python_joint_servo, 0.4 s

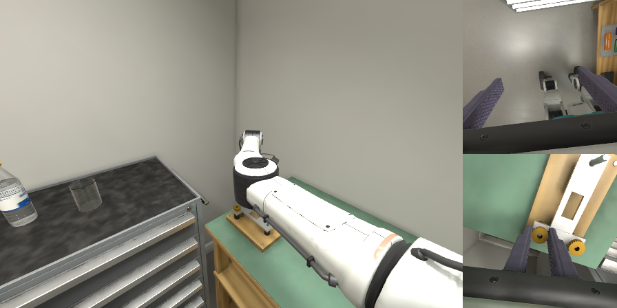R joints 84 7 90 41 94 86 121, 567 -510 70, 0 0 -100, -19 98 0, 26. L joints 125 39 -99 102 -61 98 -117, 409 163 319, 0 0 -100, 0 -100 0, 128. Torso joints 409. Base. Head -40 25. Camera 141 -59 561, 70 -58 -42, -64 -77 0
right.servo_j([1.467, 0.123, 1.574, 0.716, 1.640, 1.499, 2.108])
right.gripper.move(0.026)
left.servo_j([2.185, 0.675, -1.722, 1.777, -1.056, 1.706, -2.039])
left.gripper.move(0.128)
torso.move(0.409)
base.move(0.000, 0.000, 0.000)
head.move(-0.696, 0.437)

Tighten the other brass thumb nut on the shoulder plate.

right.servo_j([1.469, 0.126, 1.579, 0.715, 1.643, 1.500, 2.213])
right.gripper.move(0.000)
